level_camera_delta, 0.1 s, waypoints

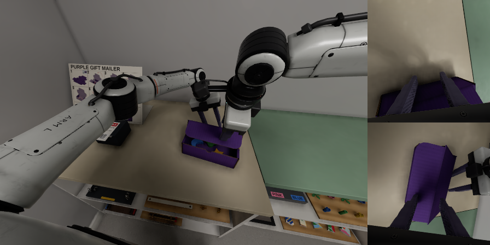R 137 291 290, 10 93 36, 25 -37 90, 52. L 149 424 450, 39 91 -10, 88 -41 -24, 55. Base. Head 15 42. Camera 1331, 0 67 74, 100 0 0

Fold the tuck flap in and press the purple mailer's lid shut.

R500525485502508499501 L505500490500501502500 B500500500 E500500
